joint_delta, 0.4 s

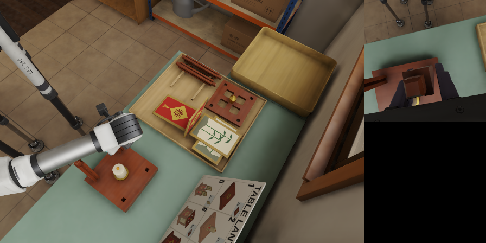R joints 15 99 -90 94 -58 101 -116, 604 263 137, -41 -12 -90, -29 96 1, 33. Torso joints 641. Base. Camera 960 225 875, -33 31 -89, 62 78 4

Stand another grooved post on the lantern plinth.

R491512512473510520491503 B500500500
